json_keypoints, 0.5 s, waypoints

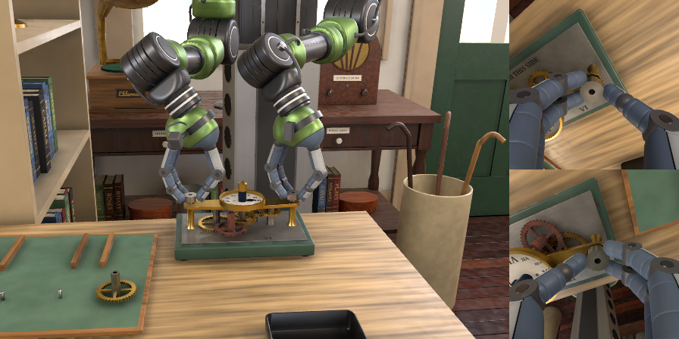R 400 -352 97, 0 -2 -100, -49 -87 1, 16, tips 0 -16 144, 12 18 147, -12 18 147. L 443 -175 97, 0 -1 -100, 77 64 -1, 16, tips 0 17 145, 12 -16 147, -12 -17 147. Base. Camera 1266 -558 441, -89 33 -32, 34 94 2
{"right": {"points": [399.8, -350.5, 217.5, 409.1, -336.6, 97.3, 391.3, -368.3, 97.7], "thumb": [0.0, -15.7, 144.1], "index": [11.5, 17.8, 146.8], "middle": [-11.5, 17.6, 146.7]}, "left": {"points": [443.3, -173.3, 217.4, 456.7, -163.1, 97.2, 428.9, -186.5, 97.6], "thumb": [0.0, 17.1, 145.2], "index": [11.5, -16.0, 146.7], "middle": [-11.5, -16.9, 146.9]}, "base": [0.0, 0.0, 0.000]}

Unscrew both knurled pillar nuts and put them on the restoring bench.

{"right": {"points": [400.6, -352.2, 217.6, 402.8, -341.4, 97.6, 399.7, -362.6, 97.6], "thumb": [0.0, -11.0, 142.5], "index": [11.5, 11.5, 145.0], "middle": [-11.5, 12.0, 144.9]}, "left": {"points": [443.6, -173.5, 218.8, 449.4, -164.3, 98.8, 439.0, -182.8, 98.7], "thumb": [0.0, 9.5, 142.2], "index": [11.5, -10.0, 144.7], "middle": [-11.5, -8.3, 144.4]}, "base": [-0.1, 0.0, 0.000]}
